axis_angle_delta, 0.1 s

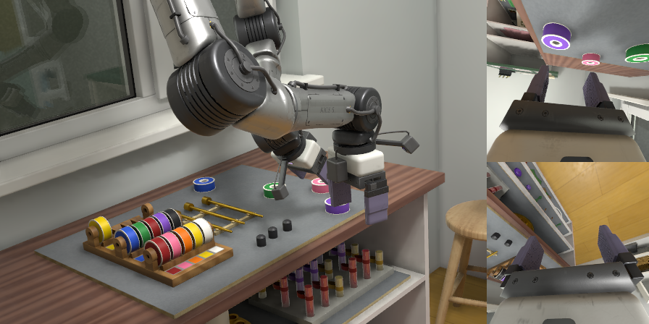R 329 -118 147, 0 0 -100, 64 -77 1, 94. L 211 183 103, 35 59 -73, -86 51 0, 60. Camera 453 -1286 628, -25 92 -31, 97 23 -10

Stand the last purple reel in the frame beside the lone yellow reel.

right position: 0.0 0.0 0.0
left position: 3.2 0.6 -1.1; rotation: 0.83 -0.55 0.00 5.7
